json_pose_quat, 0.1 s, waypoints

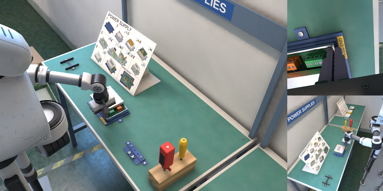R 516 230 37, 7 4 -100, -99 -10 -7, 1. Base. Camera 211 -682 1094, 35 62 -70, 87 -49 0
{"arm": {"position": [0.516, 0.230, 0.037], "rotation": [0.036, -0.741, 0.671, -0.012], "gripper": 0.001}, "base": [0.000, 0.000, 0.000]}

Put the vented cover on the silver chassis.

{"arm": {"position": [0.517, 0.231, 0.037], "rotation": [0.037, -0.739, 0.672, -0.012], "gripper": 0.000}}
